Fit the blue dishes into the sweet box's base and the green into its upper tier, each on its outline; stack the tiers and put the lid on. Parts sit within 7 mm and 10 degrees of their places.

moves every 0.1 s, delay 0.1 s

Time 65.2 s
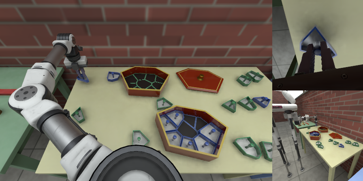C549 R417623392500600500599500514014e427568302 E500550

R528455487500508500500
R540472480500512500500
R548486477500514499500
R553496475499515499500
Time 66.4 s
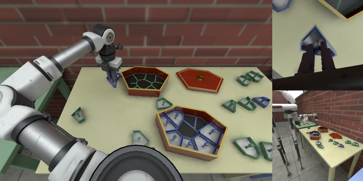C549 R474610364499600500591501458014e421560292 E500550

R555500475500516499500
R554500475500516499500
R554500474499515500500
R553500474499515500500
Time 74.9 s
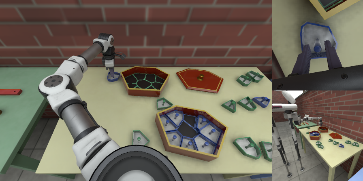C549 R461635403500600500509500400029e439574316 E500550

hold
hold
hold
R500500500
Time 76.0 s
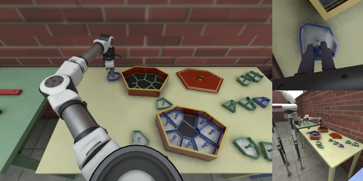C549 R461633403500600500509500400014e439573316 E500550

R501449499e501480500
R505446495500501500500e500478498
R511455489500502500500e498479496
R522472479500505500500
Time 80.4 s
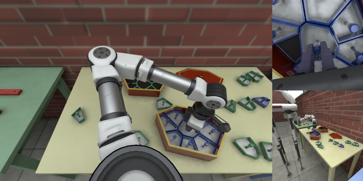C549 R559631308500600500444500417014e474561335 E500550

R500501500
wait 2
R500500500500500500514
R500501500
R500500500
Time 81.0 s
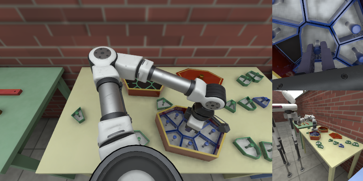C549 R559631308500600500444500417014e474561335 E500550

R500498500
R500488500
R500478501
R505471505
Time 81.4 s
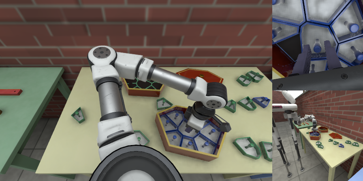C549 R559628308500600500444500417028e474560335 E500550

R511472511
R523482522
R533493532500499500500
R540500538
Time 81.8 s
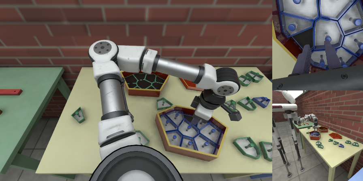C549 R565619314500600500444500417028e476556335 E500550

R542501541
R543501542
R544501543501499500500
R544501543
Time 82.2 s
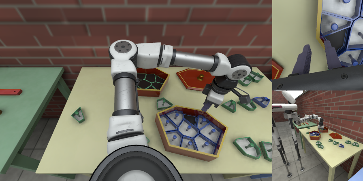C549 R584619333500600499445499416028e495558338 E500550

R544501543
R544501543
R544502542
R542509541501499499500
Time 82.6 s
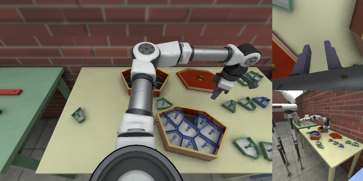C549 R602619350499600499445499416028e513560338 E500550

R538518537
R528524528
R519522518
R509514509
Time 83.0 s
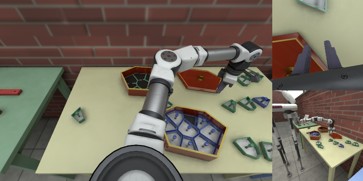C549 R614627361500600499446499416028e528566335 E500550

R503506504
hold
hold
hold
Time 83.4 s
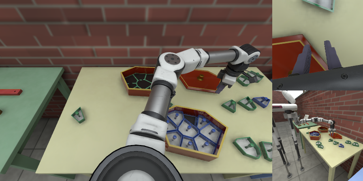C549 R615628362500600500446500416028e529567335 E500550

B500498500
B499495500
B498489500
B497482499
B496476499
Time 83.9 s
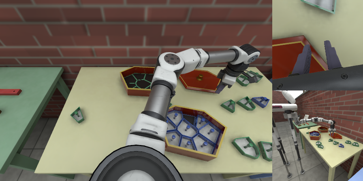C549 R615628362500600500446500416028e530567334 E500550

B495471499
B494467500
B494462500
B493459499
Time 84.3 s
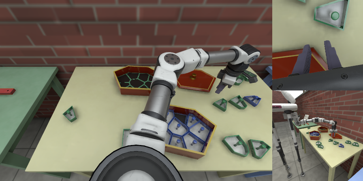C549 R615628362500600500446500416028e531567334 E500550

B493457499
B493456499
B493455499
B492455499
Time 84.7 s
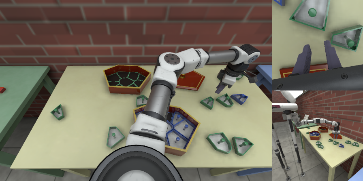C549 R615628362500600500446500416028e531567334 E500550

B492456499
B493458499
B494461499
B494464499
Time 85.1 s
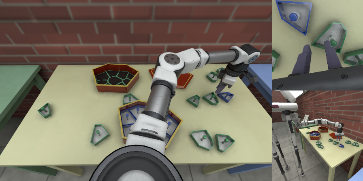C549 R615628362500600500446500416028e531567334 E500550

B495469500
B496474500
B497480500
B497486499
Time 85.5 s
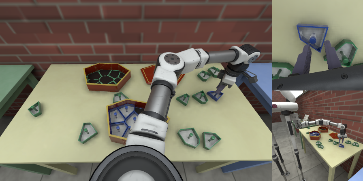C549 R615628362500600500446500416028e530567334 E500550

B498492499
hold
hold
hold
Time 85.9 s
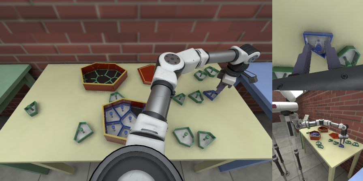C549 R615628362500600500446500416028e529567335 E500550

hold
hold
R499500501
R498500502
R497502503
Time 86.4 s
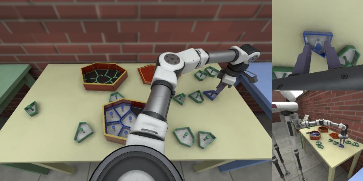C549 R614628362500600500446500416028e528567335 E500550

R496506503
R495513503
R495518503
R497518502
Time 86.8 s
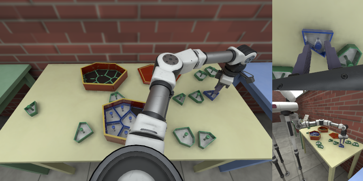C549 R613631363500600500446500416028e527569335 E500550

R499513501500500500472
R500507500
R500503500
hold
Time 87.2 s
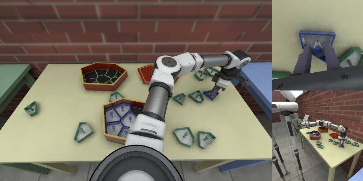C549 R612636364500600500446500416015e527571335 E500550

hold
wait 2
R500495500
R499488500
R493474499500496500500
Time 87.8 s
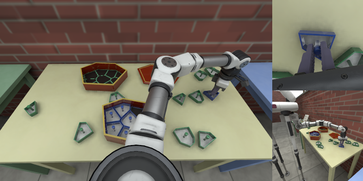C549 R612636364500600500446500416014e527571335 E500550

R484463496500491500500
R469455492500483500500
R457455488499475500500
R446462485499469501500
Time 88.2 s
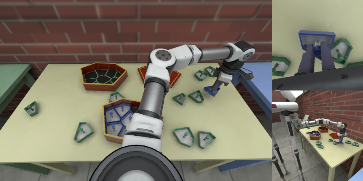C549 R604620362501600501461501408014e514560337 E500550

R442471484499467501500
R440484483499467501500
R440493483499466500500
R440499483499466500500
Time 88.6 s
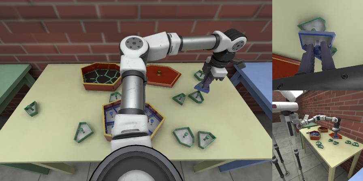C549 R581610355500600500505500400014e490552336 E500550

R441500484499466500500
R441500484499466501500
R441500483499466501500
R440500483500466501500
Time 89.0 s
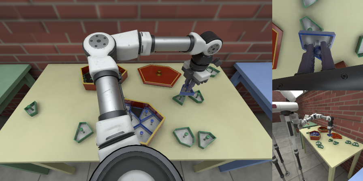C549 R557610349500600500550500413014e466547329 E500550

R440500483500466500500
R441500484499466500500
R441500484499466500500e448497459
R441500484499466500500e449511459
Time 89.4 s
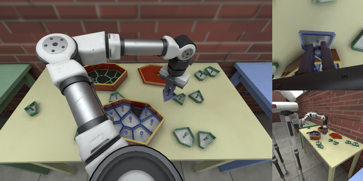C549 R533610342500600500584500445014e445543314 E500550

R441500484500467500500e452513455
R444502485500468501500e458506452
R449504486500471501500
R462506489499478501500
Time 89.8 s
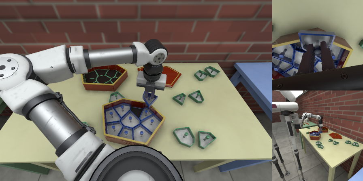C549 R510611336500600500599500488014e427547295 E500550

R475506493499486500500
R489504497
R496501499500498500500
R500500500
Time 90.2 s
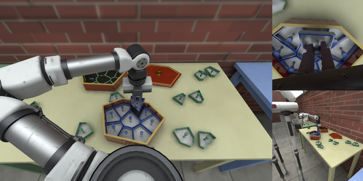C549 R501613333501600499600500505014e423547289 E500550

hold
hold
R500505499
R500511498
R500516499
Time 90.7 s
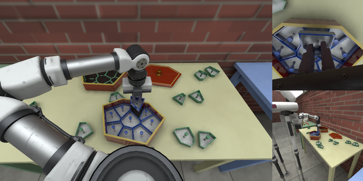C549 R501614333500600500600500506014e423548289 E500550

R500517500
R500517501
R500518501
R500518501
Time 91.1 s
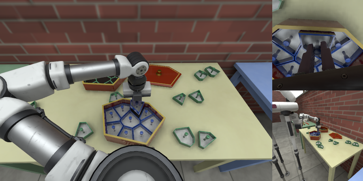C549 R501621333500600499600500506014e423551290 E500550

R500517500
R500515500
R500514500
R499511500
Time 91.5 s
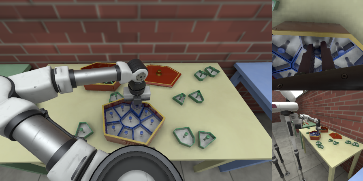C549 R501628333500600499600500506014e423554292 E500550

R499508500
R500504500
hold
hold
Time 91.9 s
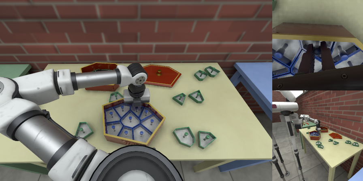C549 R501631334500600500600500506014e423555292 E500550

hold
R500500500500500500514
R500501500
hold
R500498500
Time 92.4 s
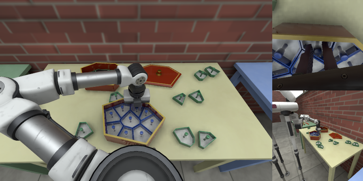C549 R501631333500600500600500506028e423555292 E500550

R500488500
R501477500
R506471498
R513472494
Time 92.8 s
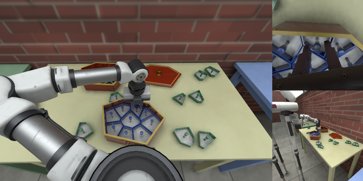C549 R501623333500600500600500506028e423551291 E500550

R527482488500499500500
R539493483500498500500
R548500479500498500500e527494537
R552501478500498500500
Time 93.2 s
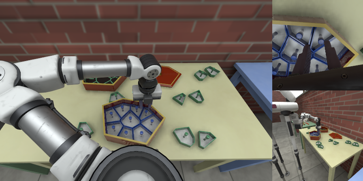C549 R515619327500600500600500508028e431546300 E500550

R553500477500498500500
R553500476500497500500e544494542
R553500476e546509544
R553500477500497499500e550512542
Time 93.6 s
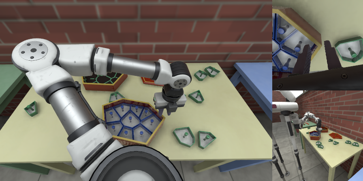C549 R534619319500600500599500511028e443544313 E500550

R553500478
R553500478500497500500
R553500477
R552502477499497500500
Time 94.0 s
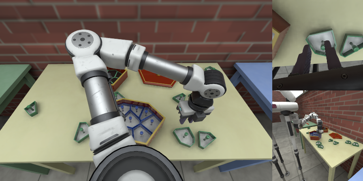C549 R558619308500600500599500514028e473545330 E500550

R550509478
R545517480500498499500
R534522485
R522521490500499500500
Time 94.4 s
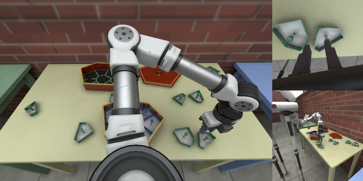C549 R576625300500600500599500517028e496546335 E500550

R510514496500499500500
hold
hold
hold
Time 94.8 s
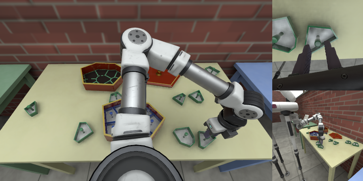C549 R579628299500600500598500518028e500547336 E500550

R500500500
R500501500
R500503500
R500509499
R501516499
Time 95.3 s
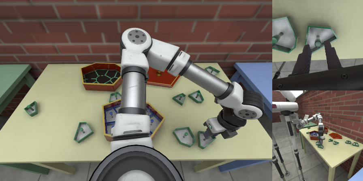C549 R579629299500600500598500518028e500548336 E500550

R501519499e504514504
R500516500e503512503
R500510500500500500472
R500504500
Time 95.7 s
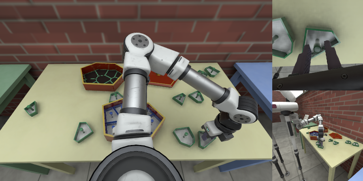C549 R579636299500600500598500518028e502552337 E500550

hold
hold
R500500500
hold
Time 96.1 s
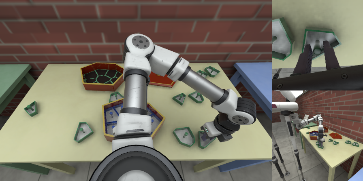C549 R579636299500600500598500518017e502552337 E500550

hold
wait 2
R500492500
R500481500
R499463501
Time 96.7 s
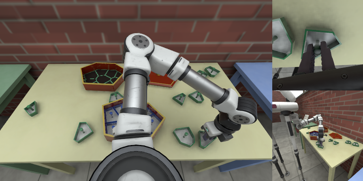C549 R579633299500600500598500518014e501551336 E500550

R495450503
R486447508500502500500e470487495
R474455515500504500500e457503498
R461472523500505500500e446511496
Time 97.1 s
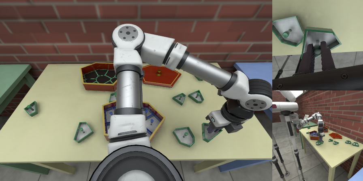C549 R574614302500600500599500516014e490545335 E500550

R453487528500506500500
R449497529500506500500
R448499529500506500500
R448500530500506501500
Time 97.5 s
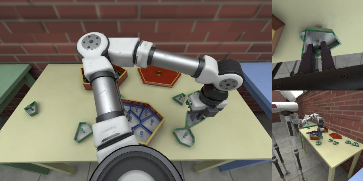C549 R557610312501600500600499508014e472549331 E500550

R448500530500506501500
R448500530500507500500e447507467
R448500530500507500500
R448500530500506500500
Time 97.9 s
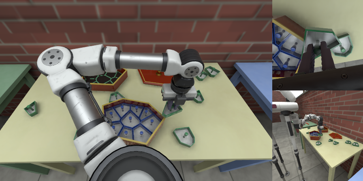C549 R536610324501600500600499499014e448553320 E500550

R449500530500506501500
R449500530501506501500
R449500530501507500500
R448500530500507500500
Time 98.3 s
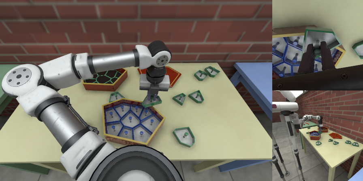C549 R512611337500600500599500489014e429558303 E500550

R448500530500506500500
R449500530500506501500e483511477
R449500530500506501500
R449500530500507500500
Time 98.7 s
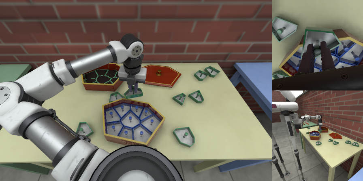C549 R491611350500600499598500481014e422563294 E500550

R448500530501507500500
R448500530501506500500
R448500530500506501500
R449500530500506501500
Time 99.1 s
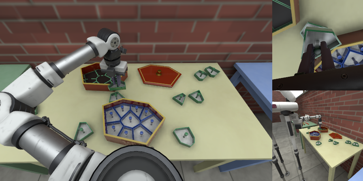C549 R470611362501600499596499472014e419565289 E500550

R449500530501507501500
R449500530501507500500
R449500531501507500500
R451504530500506500500
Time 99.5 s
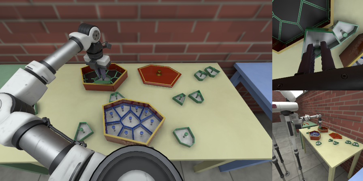C549 R450611374501600500593499463014e420565290 E500550

R456509527500505501500
R467511520501504501500
R479511513501503501500
R491507507
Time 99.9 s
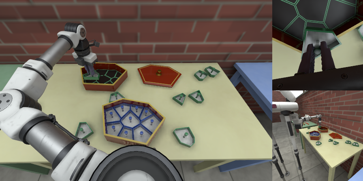C549 R435615382500600500591500458014e421567294 E500550

hold
hold
hold
hold
R500505499
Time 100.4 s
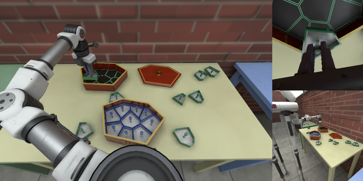C549 R435615383500600500591500458014e422567294 E500550

R500511497
R500515497
R499516498
R499517499
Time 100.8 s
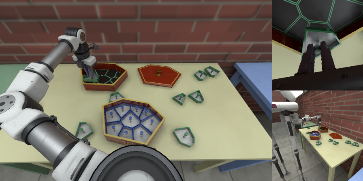C549 R435620382500600500591500458014e421570293 E500550

R499518499
R500518499e498514498
R500517499e499512498
R499516499
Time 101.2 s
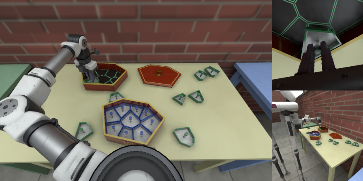C549 R434627381500600500591500458014e420574293 E500550

R499514500
R500511500
R500508500
R500504500
